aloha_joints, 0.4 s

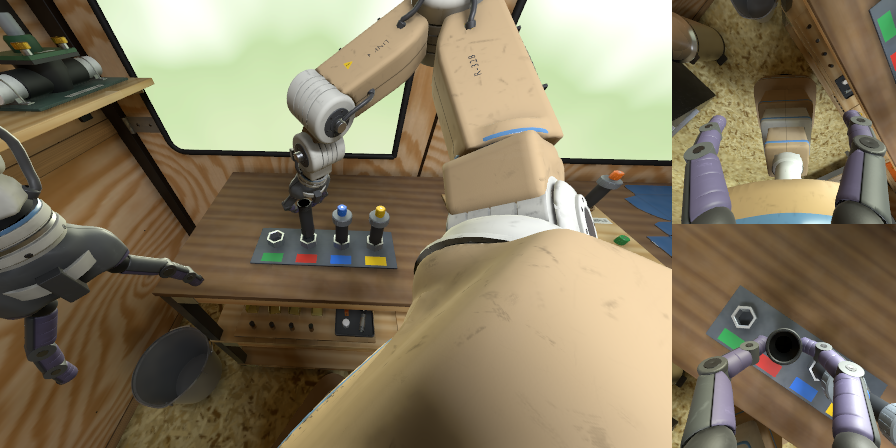R joints -41 138 39 129 -62 -12 -81, 418 -368 157, 43 -18 -88, -38 -92 0, 30, tips 0 -24 146, 0 23 146. L joints 135 -12 -106 81 -71 45 -86, 347 -2 253, 0 0 -100, 0 -100 0, 126, tips 0 75 146, 0 -74 147. Torso joints 430. Base. Head -52 45. Camera 78 -67 541, 43 -56 -71, -79 -62 0
[2.355, -0.202, -1.859, 1.413, -1.238, 0.782, -1.500, 1.00, 0.000, 0.075, 0.146, 0.000, -0.074, 0.147, -0.721, 2.406, 0.673, 2.257, -1.074, -0.216, -1.420, 0.24, 0.000, -0.024, 0.146, 0.000, 0.023, 0.146, 0.430, 0.000, 0.000, 0.000, -0.907, 0.786]

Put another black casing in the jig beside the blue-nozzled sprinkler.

[2.353, -0.202, -1.860, 1.412, -1.237, 0.782, -1.500, 1.00, 0.000, 0.075, 0.146, 0.000, -0.074, 0.147, -0.729, 2.398, 0.673, 2.256, -1.071, -0.228, -1.427, 0.12, 0.000, -0.008, 0.141, 0.000, 0.001, 0.138, 0.430, 0.000, 0.000, 0.000, -0.906, 0.786]
